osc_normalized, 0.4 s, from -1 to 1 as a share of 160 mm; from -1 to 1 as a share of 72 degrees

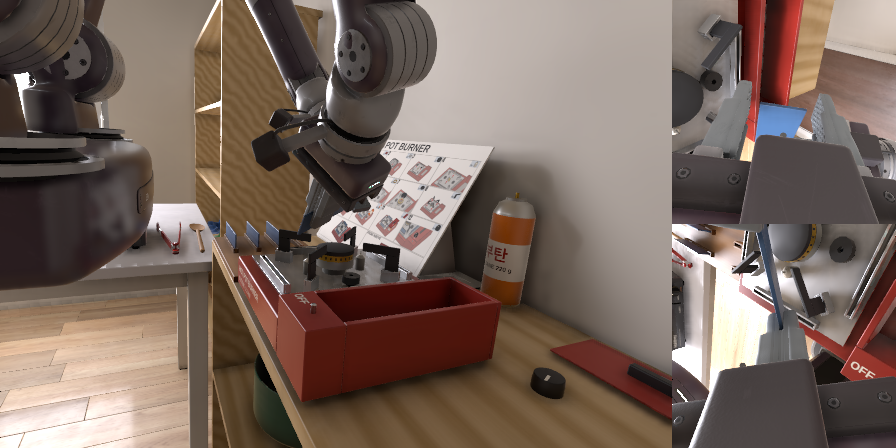R 340 -51 167, 6 67 -74, 43 -69 -58, 2. L 423 -18 195, 13 -75 -64, -6 -65 75, 55. Base. Camera 158 -492 262, 41 88 -22, 91 -41 7

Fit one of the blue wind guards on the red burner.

[0.016, -0.102, -0.087, 0.000, 0.000, 0.000, 0.99, 0.000, 0.000, 0.000, 0.000, 0.000, 0.000, -0.18, 0.000, 0.000, 0.000]
